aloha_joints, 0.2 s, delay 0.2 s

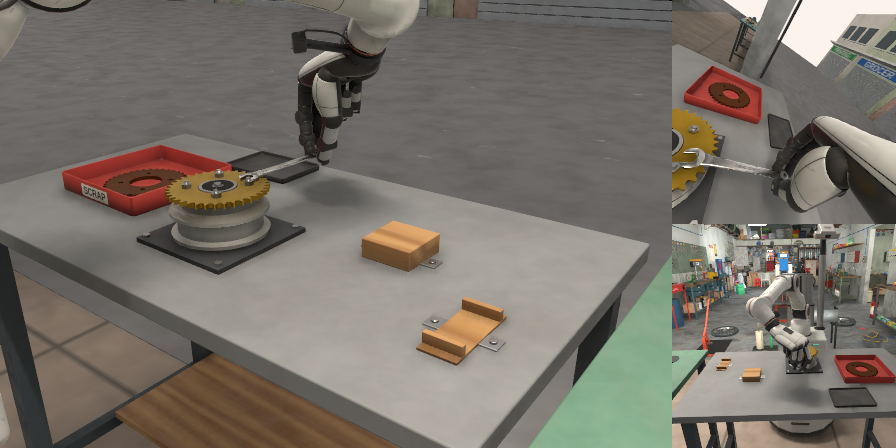R joints 14 44 60 18 90 -120, 755 -12 99, 1 10 -99, 38 92 10, 8, tips 23 52 176, 34 80 178, 8 84 177, -14 61 79, -31 60 72. Torso joints 409. Base. Camera 18 -751 409, 66 64 -39, 69 -73 -1
[0.252, 0.765, 1.051, 0.306, 1.577, -2.088, 0.06, 0.023, 0.052, 0.176, 0.034, 0.080, 0.178, 0.008, 0.084, 0.177, -0.014, 0.061, 0.079, -0.031, 0.060, 0.072, 0.409, 0.000, 0.000, 0.000]

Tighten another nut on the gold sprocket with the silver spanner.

[0.283, 0.693, 1.172, 0.376, 1.435, -1.983, 0.00, 0.025, 0.078, 0.166, 0.030, 0.062, 0.171, 0.008, 0.073, 0.173, -0.015, 0.062, 0.079, -0.030, 0.059, 0.073, 0.409, 0.000, 0.000, 0.000]
